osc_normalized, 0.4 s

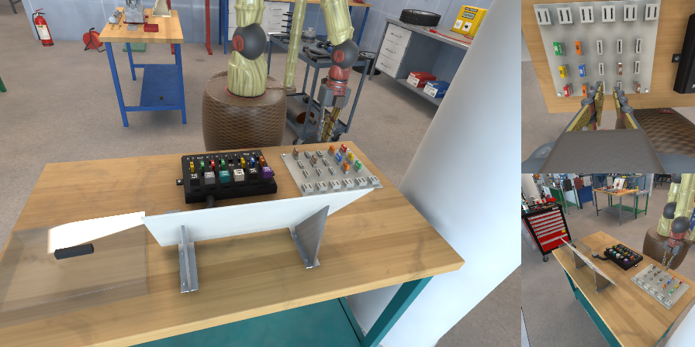R 323 253 103, 2 -2 -100, 13 -99 2, 20. Camera 1174 -132 606, -77 16 -61, 13 99 9

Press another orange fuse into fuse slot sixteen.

[-0.142, 0.334, -0.168, 0.000, 0.000, 0.000, 0.70]
